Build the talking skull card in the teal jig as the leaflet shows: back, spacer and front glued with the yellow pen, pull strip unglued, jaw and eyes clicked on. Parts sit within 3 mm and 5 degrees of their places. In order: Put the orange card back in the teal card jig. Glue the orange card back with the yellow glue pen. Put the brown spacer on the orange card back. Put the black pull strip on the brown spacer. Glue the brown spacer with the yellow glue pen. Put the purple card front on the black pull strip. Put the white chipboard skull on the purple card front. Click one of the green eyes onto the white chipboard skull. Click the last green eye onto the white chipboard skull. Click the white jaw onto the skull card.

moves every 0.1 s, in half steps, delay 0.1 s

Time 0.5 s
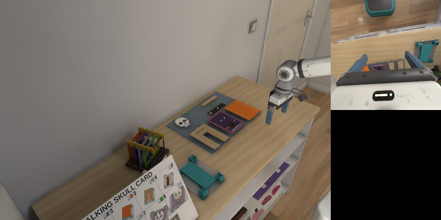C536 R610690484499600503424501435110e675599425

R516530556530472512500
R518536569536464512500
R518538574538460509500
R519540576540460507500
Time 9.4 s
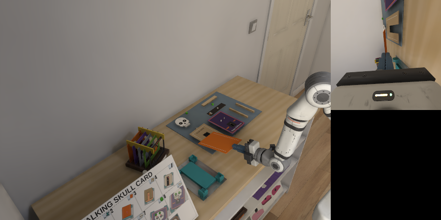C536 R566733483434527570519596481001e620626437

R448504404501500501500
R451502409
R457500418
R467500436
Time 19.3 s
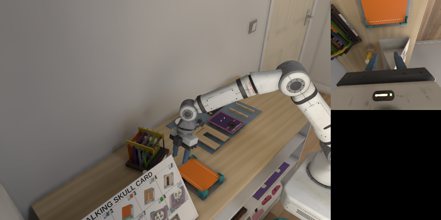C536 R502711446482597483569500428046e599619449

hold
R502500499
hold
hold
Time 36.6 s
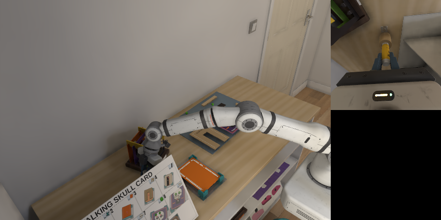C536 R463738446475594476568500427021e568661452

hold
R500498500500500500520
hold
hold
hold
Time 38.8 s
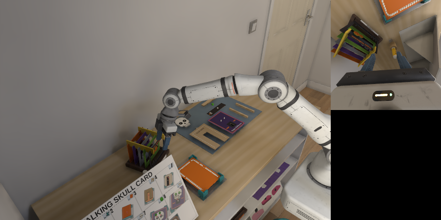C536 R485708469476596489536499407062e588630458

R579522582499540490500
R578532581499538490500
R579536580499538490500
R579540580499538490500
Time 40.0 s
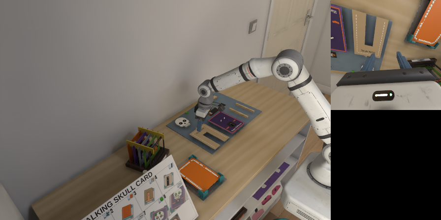C536 R535730520492600500453496412062e606622478

R568542566499532493500
R554540554499526493500
R542540540500520494500
R525532526500512497500
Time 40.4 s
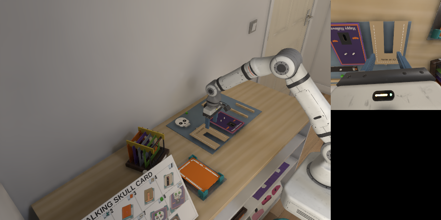C536 R549739534498600500433499425062e608625487

R513526512
R504514505500502500500
hold
R500498500
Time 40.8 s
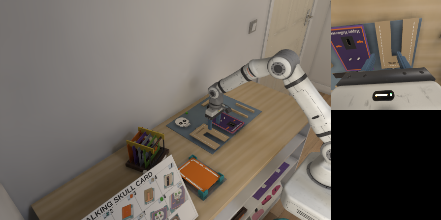C536 R552745537499600500429499429062e607627490

hold
hold
hold
R500518503
R498536507500500497500
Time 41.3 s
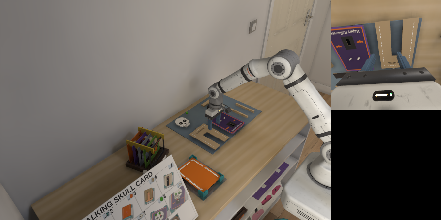C536 R552745537499600500429499430062e607627490

R498544507
R497540505
R501534502
R501528502
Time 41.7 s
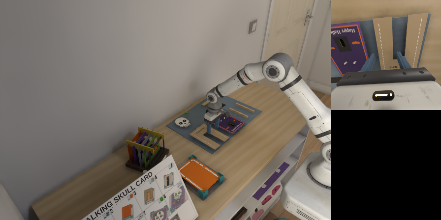C536 R552753539501600500429500430062e604632493

R500516500
R500504500
hold
R500500500500500500460
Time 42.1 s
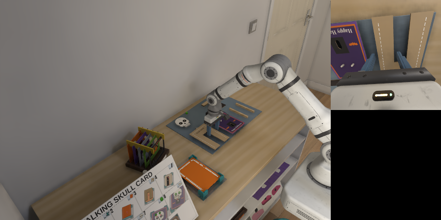C536 R552756539501600500429500430062e603634494

R500500500500500500460
R500500500500500500460
R502498499500500500460
R502498499500500500460
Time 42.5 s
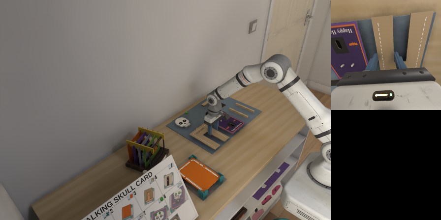C536 R552756539501600500429500430046e603634494

R500500500500500500490
R500500500500500500490
R500500500500500500490
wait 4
R500488500
R500472497
R498446486
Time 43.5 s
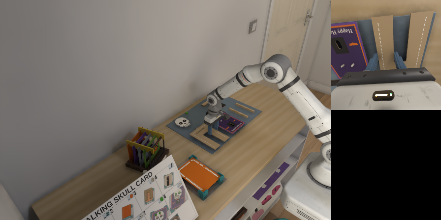C536 R552756539501600500429500430045e603634494

R494432468
R489444438
R485468412500502500500
R481486398
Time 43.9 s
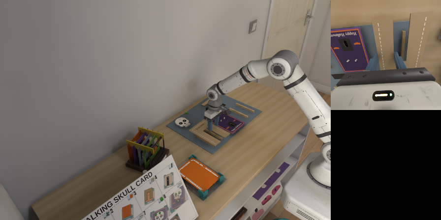C536 R550744532500600500429500430045e606626487

R481494395
R481500395
R481500395498502501500
R481500395
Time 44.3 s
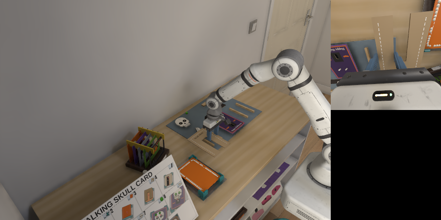C536 R547742510501600501428501430045e605621476

R482502397
R479510405
R473516417
R474524436499502498500
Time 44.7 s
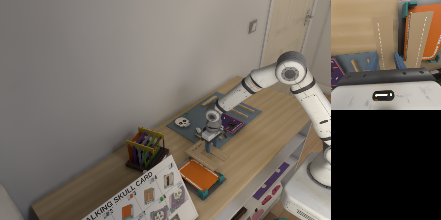C536 R542743489500600501428501431045e603619465

R474528454
R479526470
R484518482
R493508492
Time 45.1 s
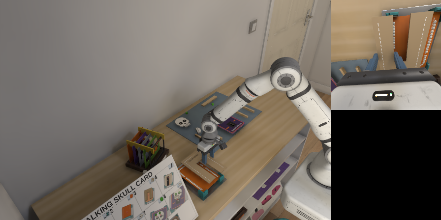C536 R537749478501600500427501432045e598622461

R499502498
hold
hold
hold
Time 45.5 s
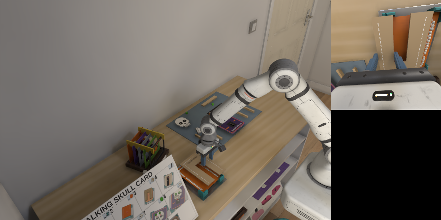C536 R536750477501600500427501432045e596623461

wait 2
R487502488
R473504475500500503500
R470510471
R473514475
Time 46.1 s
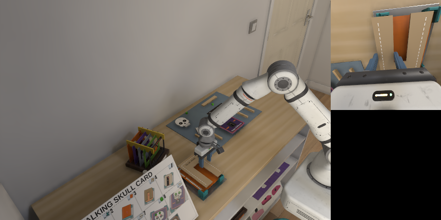C536 R533751474500600500427500432045e595624460

R484518487
R493518495
R500516500
R500516500
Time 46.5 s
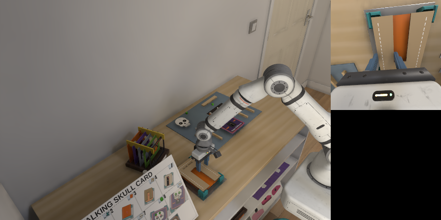C536 R530754472499600499427499432045e592627459

R499510498
hold
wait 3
R499506498500500500512
hold
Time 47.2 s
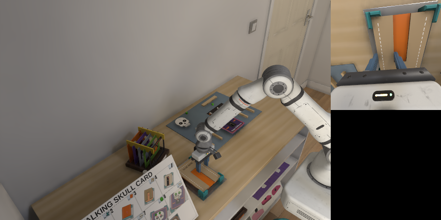C536 R530755472500600500427500432045e591628459

hold
hold
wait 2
R500492500
R501478502500502500500
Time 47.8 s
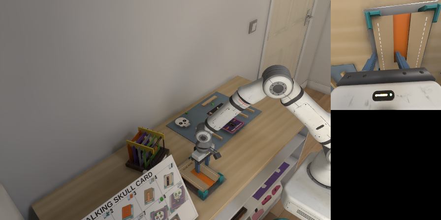C536 R530756472500600500427500432057e591628459

R506452519500508500500
R513436542500514500465
R519444571500524500500
R524466593500534500500
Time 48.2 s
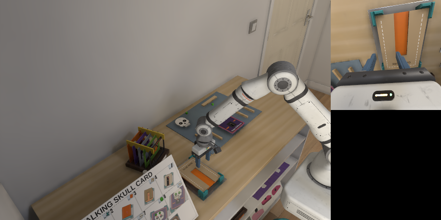C536 R531747476500600500424500435054e596623460

R526484604500538500500
R529494607500538500500
R531498606500538500500
R529500607500538500500
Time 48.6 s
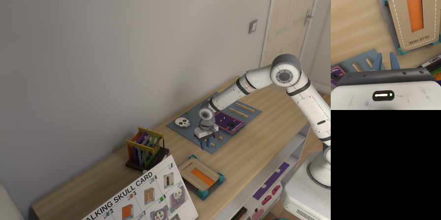C536 R536742496500600500410500457022e601622469

R529500607500538500500
R529498607502538499500
R531498606502538499500
R528498606500538500500
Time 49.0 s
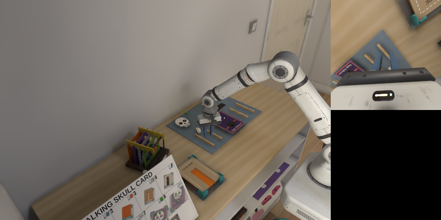C536 R542742519500600499401500484022e603625480

R528500606501538502500
R529500607502538499500
R529498607502538499500
R529498607500538500500
